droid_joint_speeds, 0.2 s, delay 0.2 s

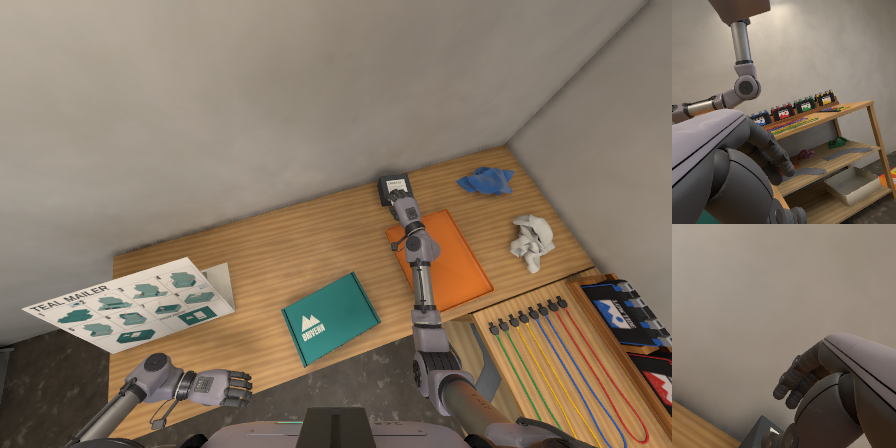R joints 2 2 91 52 -21 -51, 589 -201 940, 64 19 -74, 71 21 67, 32, tips 15 24 124, 23 71 126, 5 70 126, -13 71 122, -33 71 109. L joints -55 50 106 119 -74 -109, -19 274 907, -33 -54 -77, -14 84 -53, 30, tips 15 -24 124, 22 -69 125, 5 -70 125, -13 -70 121, -33 -71 110. Torso joints 598. Base. Head 0 69. Camera 216 0 1686, 36 0 -93, 0 -100 0

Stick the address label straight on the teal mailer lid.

[-0.01, 0.00, 0.01, 0.00, 0.00, 0.00, 0.66, 0.000, 0.000, 0.000, 0.000, 0.000, 0.000, 0.000, 0.000, 0.000, 0.000, 0.000, 0.000, 0.000, 0.000, 0.000, -0.01, -0.01, 0.00, 0.00, 0.00, 0.00, 0.69, 0.000, 0.000, 0.000, 0.000, 0.000, 0.000, 0.000, 0.000, 0.000, 0.000, 0.000, 0.000, 0.000, 0.000, 0.000, 0.000, 0.033, 0.068, -0.31, 0.00, 0.00]
